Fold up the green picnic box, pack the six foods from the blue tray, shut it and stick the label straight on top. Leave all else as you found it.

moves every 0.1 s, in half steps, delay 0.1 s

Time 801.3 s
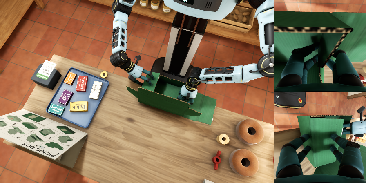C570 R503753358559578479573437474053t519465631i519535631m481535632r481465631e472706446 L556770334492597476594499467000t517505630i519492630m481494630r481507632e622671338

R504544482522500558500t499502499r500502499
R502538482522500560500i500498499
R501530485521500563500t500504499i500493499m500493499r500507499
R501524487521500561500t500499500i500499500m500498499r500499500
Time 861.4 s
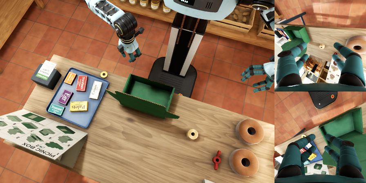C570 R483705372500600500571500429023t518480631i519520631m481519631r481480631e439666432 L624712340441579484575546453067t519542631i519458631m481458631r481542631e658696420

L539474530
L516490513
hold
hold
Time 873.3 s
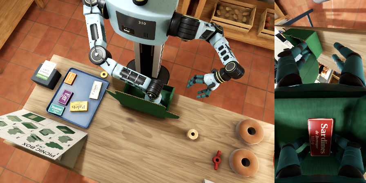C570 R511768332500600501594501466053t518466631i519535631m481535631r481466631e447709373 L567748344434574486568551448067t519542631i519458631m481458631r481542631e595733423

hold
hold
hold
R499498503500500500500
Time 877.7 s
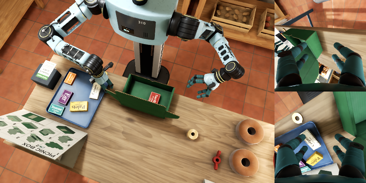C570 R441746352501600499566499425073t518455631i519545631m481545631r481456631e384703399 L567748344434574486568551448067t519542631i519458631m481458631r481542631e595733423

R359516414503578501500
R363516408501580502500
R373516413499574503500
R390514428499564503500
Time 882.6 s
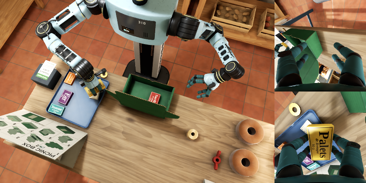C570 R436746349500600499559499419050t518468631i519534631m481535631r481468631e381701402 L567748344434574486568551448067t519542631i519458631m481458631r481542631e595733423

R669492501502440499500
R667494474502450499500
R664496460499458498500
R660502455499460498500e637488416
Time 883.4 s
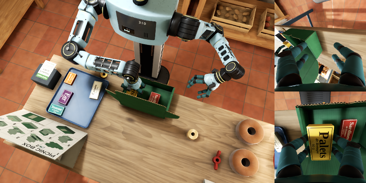C570 R487748345499600501593501464050t518468631i519534631m481535631r481468631e417702374 L567748343434574486568551448067t519542631i519458631m481458631r481542631e595733423

R506608500
R501594502
R501568502
R501540504
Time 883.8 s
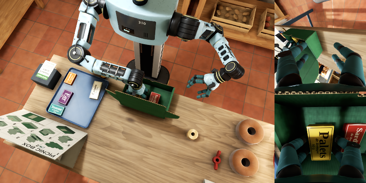C570 R490765344500600501594500466050t518468631i519534631m481535631r481468631e420710376 L567748344434574486568551448067t519542631i519458631m481458631r481542631e595733423

hold
hold
hold
hold
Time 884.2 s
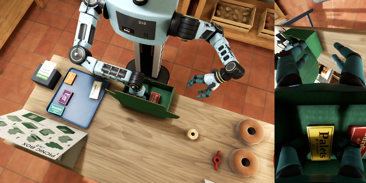C570 R490771344500600500594500466050t518468631i519534631m481535631r481468631e420712376 L567748344434574486568551448067t519542631i519458631m481458631r481542631e595733423

hold
hold
R496498501
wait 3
Rt500508499i500487498m500488498r500512498
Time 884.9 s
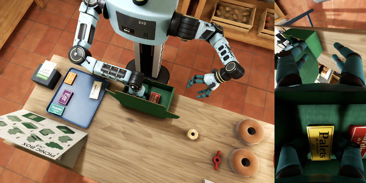C570 R490771344500600500594500466051t518467631i519535631m481535631r481467631e420712376 L567748344434574486568551448067t519542631i519458631m481458631r481542631e595733423

Rt500503500i500495500m500495500r500505500
Rt500499500i500501500m500501500r500499500
Rt500497500i500503500m500503500r500497500
Rt500495500i500505500m500505500r500495500
Rt500490500i500510500m500510500r500489500
Ri500507500m500507500r500491500
Rt500495500m500504500
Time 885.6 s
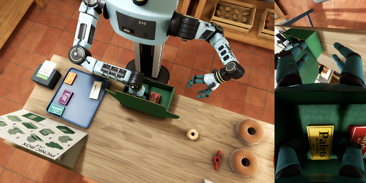C570 R490770344500600500594500466066t518459631i519542631m481542631r481460631e420712376 L567748344434574486568551448067t519542631i519458631m481458631r481542631e595733423

R499496503i500501500
R499472503
R499440503
R499402503e497454486
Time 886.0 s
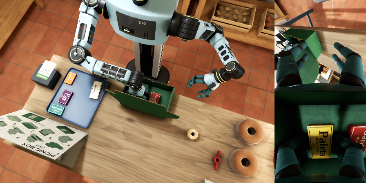C570 R490768344500600500594500466071t518457631i519544631m481544631r481456631e420712376 L567748344434574486568551448067t519542631i519458631m481458631r481542631e595733423

R493378505
R459384515
R417406529501498502500
R373442543503496501500
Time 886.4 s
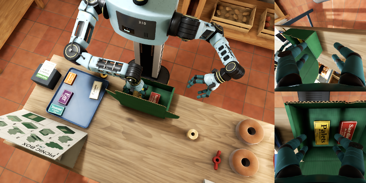C570 R487750345501600499594499466071t518457631i519544631m481544631r481456631e417704375 L567748343434574487568551448067t519542631i519458631m481458631r481542631e595733423

R344472552503496501500
R330496553503494501500
R328508548501492502500
R331518538501490502500
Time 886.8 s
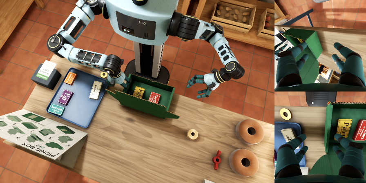C570 R462745352501600499595499469071t518456631i519544631m481544631r481456631e397702385 L567748344434574487568551448067t519542631i519458631m481458631r481542631e595733423

R335524528503488501500
R353526519503488501500e429488608
R378524511503490501500e449486587
R422516508
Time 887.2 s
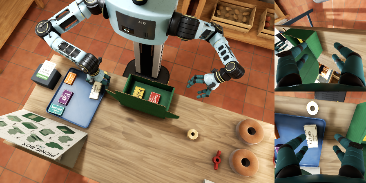C570 R436749356501600500597499475071t518456631i519544631m481544631r481456631e380702405 L567748344434574486568551448067t519542631i519458631m481458631r481542631e595733423

R461508504
hold
hold
hold
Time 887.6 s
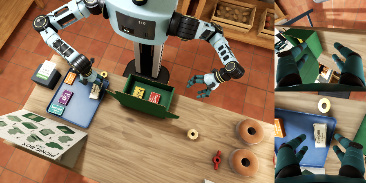C570 R428750357501600500597499477071t518456631i519544631m481544631r481456631e376700412 L567748344434574486568551448067t519542631i519458631m481458631r481542631e595733422

hold
R499526503t500502500i500498500m500497500r500503500
R497554503t500506500i500492500m500492500r500508500
R497578503t500503500i500497500m500497500r500503500
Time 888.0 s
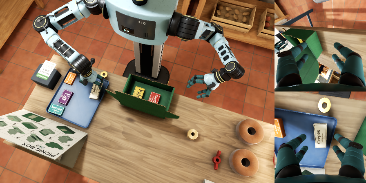C570 R428752357500600500597500477069t518457631i519543631m481543631r481457631e376701412 L567748344434574486568551448067t519542631i519458631m481458631r481542631e595733422

R497584503t500507500i500491500m500491500r500509500
R499580503t500499500i500501500m500501500r500499500
R499568503498500501500r500498500
R499546503
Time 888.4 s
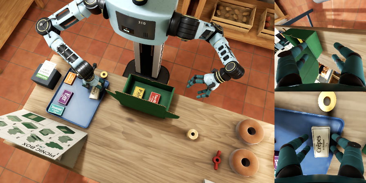C570 R428766357500600501597500477059t518462631i519538631m481537631r481463631e377706413 L567748344434574486568551448067t519542631i519458631m481458631r481542631e595733422

hold
hold
hold
hold
Rt500505500i500495500m500495500r500505500
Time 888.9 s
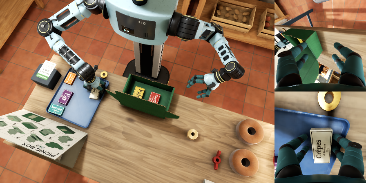C570 R428770357500600500597500477064t518460631i519540631m481540631r481460631e377708414 L567748344434574486568551448067t519542631i519458631m481458631r481542631e595733423

hold
Rt500505500m500495500r500505500
Rt500505500i500495500m500495500r500505500
Rt500505500i500495500m500495500r500505500
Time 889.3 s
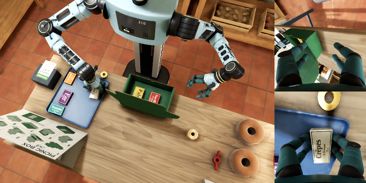C570 R428770357500600500597500477055t518465631i519536631m481536631r481464631e377708414 L567748344434574486568551448067t519542631i519458631m481458631r481542631e595733422

Rt500505500i500495500m500495500r500505500
Rt500505500i500495500m500495500r500505500
Rt501500500i500499500m500499500r500505500
Rt500501500i500498500m500498500r500502500
Rt500505499i500492498m500492498r500507498
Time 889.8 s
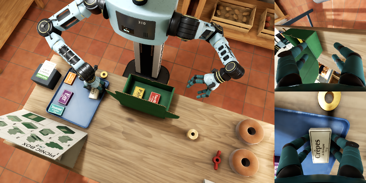C570 R428770357500600500597500477046t518469631i519531631m481532631r481469631e377708414 L567748344434574486568551448067t519542631i519458631m481458631r481542631e595733422

Rt500509498i500486497m500486497r500513497
Rt500511498i500483496m500483496r500516496
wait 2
R501470502
R503438503
R509402501
R524386502500502500500
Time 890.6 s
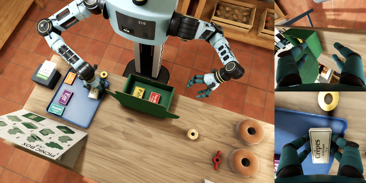C570 R428767357500600500597500477045t519470631i519531631m481531631r481470631e377707414 L567748344434574486568551448067t519542631i519458631m481458631r481542631e595733423

R564394500500506500500e516468447
R607416496500510500500e542478412
R643444489500510500500
R658464483502510499500
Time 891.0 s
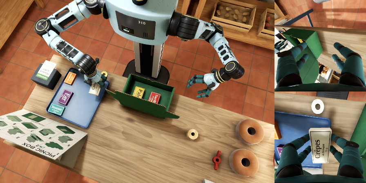C570 R436750356500600500597500474045t518470631i519531631m481531631r481470631e379702407 L567748344434574486568551448067t519542631i519458631m481458631r481542631e595733423

R661480478502508499500
R657488473
R654494468499504498500
R651496465
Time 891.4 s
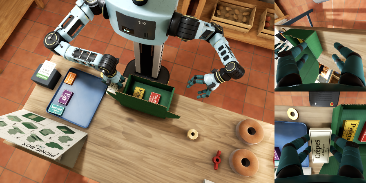C570 R462745353499600501595501469045t518470631i519531631m481531631r481470631e395702387 L567748343434574486568551448067t519542631i519458631m481458631r481542631e595733423

R651498463497502499500
R649498463497502499500
R649498463
R644500463497502497500e639480471
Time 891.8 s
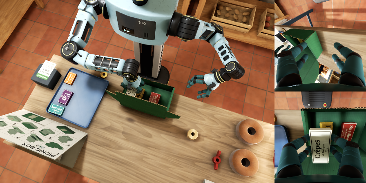C570 R488745346499600502595502468045t518470631i519531631m481531631r481470631e418701374 L567748343434574486568551448067t519542631i519458631m481458631r481542631e595733423

R625522468497502497500
R600546475
R561576486
R529590493
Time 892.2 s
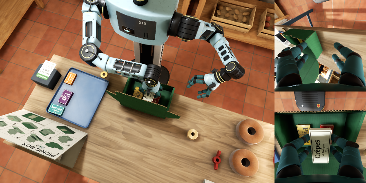C570 R510748341499600502594502467045t518470631i519531631m481531631r481470631e440700370 L567748344434574486568551448067t519542631i519458631m481458631r481542631e595733423

R506586498
R498570501
R496544501
hold
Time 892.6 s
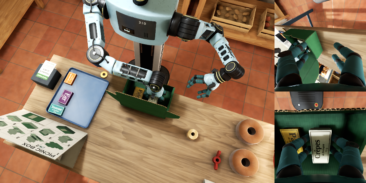C570 R513762339500600501594501467045t518470631i519531631m481531631r481470631e444705372 L567748344434574486568551448067t519542631i519458631m481458631r481542631e595733423

hold
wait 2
R499500503t500507499i500488498m500488498r500511498
Rt500502500i500496500m500496500r500504500
Rt500499500i500501500m500501500r500499500
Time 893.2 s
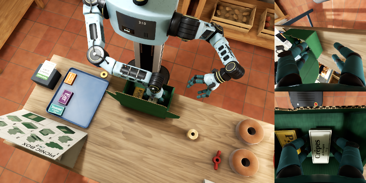C570 R513765339500600500594500467045t518470631i519531631m481531631r481470631e444707372 L567748344434574486568551448067t519542631i519458631m481458631r481542631e595733423

Rt500497500i500503500m500503500r500497500
Rt500495500i500505500m500505500r500495500
Rt500490500i500510500m500510500r500490500
Rt500492500i500507500m500507500r500492500
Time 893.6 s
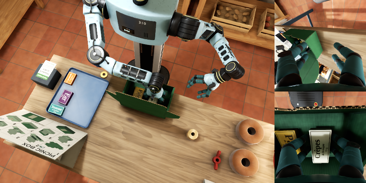C570 R513765339500600500594500467053t518466631i519535631m481535631r481466631e444707372 L567748344434574486568551448067t519542631i519458631m481458631r481542631e595733423

hold
Rt500499500
hold
R499494503
R499466503
R496434501
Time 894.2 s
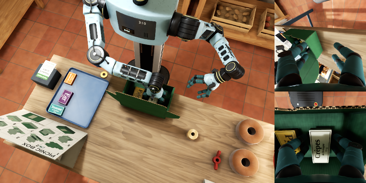C570 R513765339500600500594500467065t518459631i519541631m481541631r481459631e444707372 L567748344434574486568551448067t519542631i519458631m481458631r481542631e595733423

R481400507
R458386514e457452488
R411410525500502500500e409466496
R365448538
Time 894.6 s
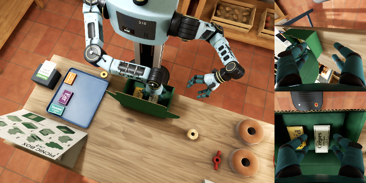C570 R511751340500600500594500467065t518459631i519541631m481541631r481459631e441702371 L567748344434574487568551448067t519542631i519458631m481458631r481542631e595733423

R332482548
R319496553
R317500554
R316502552503502503500
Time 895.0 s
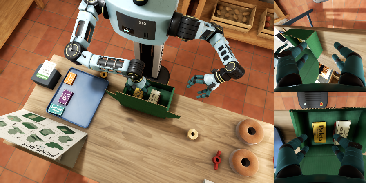C570 R487745346501600499594498466065t518459631i519541631m481541631r481459631e416701375 L567748343434574487568551448067t519542631i519458631m481458631r481542631e595733423

R317504543
R317506530503504503500
R319508512e390488616
R320512497e413482610
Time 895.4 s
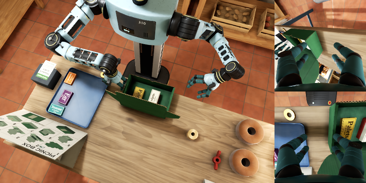C570 R457745353501600499594499465065t518459631i519541631m481541631r481459631e391702391 L567748344434574486568551448067t519542631i519458631m481458631r481542631e595733423

R323512483501502502500
R324512474501504502500
R325512472
R324514470501504502500
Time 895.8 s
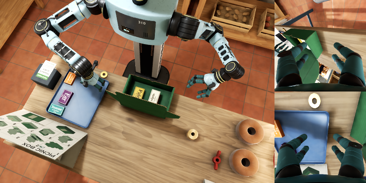C570 R428747351501600500593499463065t518459631i519541631m481541631r481459631e378700408 L567748344434574486568551448067t519542631i519458631m481458631r481542631e595733423

R325514472499504503500
R329514472
R350512477499504503500
R378508482
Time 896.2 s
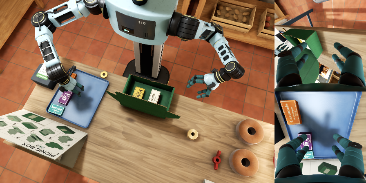C570 R400749345501600500592499462065t518459631i519541631m481541631r481459631e374699417 L567748344434574486568551448067t519542631i519458631m481458631r481542631e595733423

R421504489
hold
hold
hold
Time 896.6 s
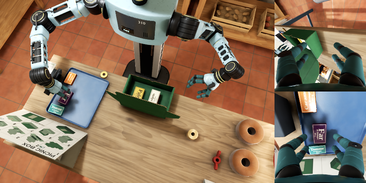C570 R384750343501600500592499461065t518459631i519541631m481541631r481459631e374698418 L567748344434574486568551448067t519542631i519458631m481458631r481542631e595733423

hold
R501528502t500496500i500504500m500504500r500496500e500502500
R501556502
R499578503
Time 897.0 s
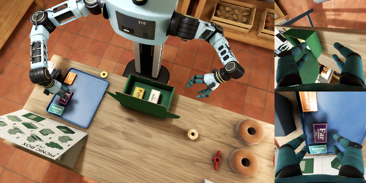C570 R383751342500600500592500460066t518458631i519541631m481541631r481459631e374698418 L567748344434574486568551448067t519542631i519458631m481458631r481542631e595733423

R499584503
R500580504
R501568504
R501546504
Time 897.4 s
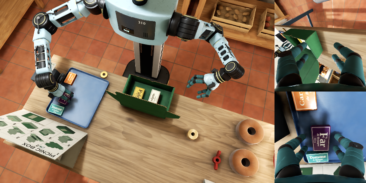C570 R383765342501600500592500461072t518455631i519544631m481544631r481456631e374702418 L567748344434574486568551448067t519542631i519458631m481458631r481542631e595733423

hold
hold
hold
hold
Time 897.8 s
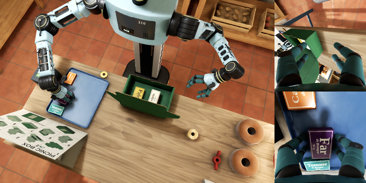C570 R383771343500600500592500460072t518455631i519544631m481544631r481456631e375704418 L567748344434574486568551448067t519542631i519458631m481458631r481542631e595733423

hold
Rt500505500i500496500m500495500r500505500
hold
Rt500505500i500496500r500505500
Rt500505500i500495500m500495500r500505500
Rt500505500i500495500m500495500r500505500
